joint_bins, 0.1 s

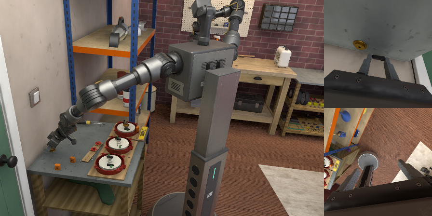R joints -29 137 39 127 -64 31 162, 412 -342 452, 0 0 -100, 0 -100 0, 110. L joints 17 75 -60 72 -14 -23 -60, 406 767 44, 41 44 -80, -72 69 0, 36. Torso joints 920. Base. Camera -910 1109 949, 67 -60 -44, -63 -77 7

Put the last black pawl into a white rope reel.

128 128 128 128 128 128 128 255 120 141 123 149 143 130 120 75 128 128 128 128
